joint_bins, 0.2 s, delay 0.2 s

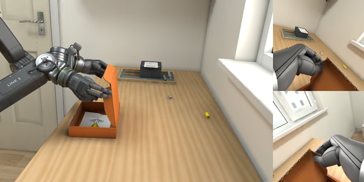R joints 17 1 -29 103 -44 -70 125, 607 -97 160, 86 29 -41, 32 -95 0, 0, tips 13 38 103, 19 49 106, 5 48 107, -9 36 47, -18 35 42. L joints 24 10 -40 102 -38 -79 134, 607 93 160, 86 -28 -42, -31 -95 0, 0, tips 12 -38 103, 20 -49 106, 5 -48 107, -9 -36 47, -18 -35 43. Torso joints 700. Base. Camera 674 -834 443, 3 94 -35, 100 -2 5

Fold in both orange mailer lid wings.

116 132 123 133 116 133 141 0 128 128 128 128 128 128 128 128 128 128 128 128 128 128 128 113 128 128 133 113 136 135 0 128 128 128 128 128 128 128 128 128 128 128 128 128 128 128 128 128 128 128
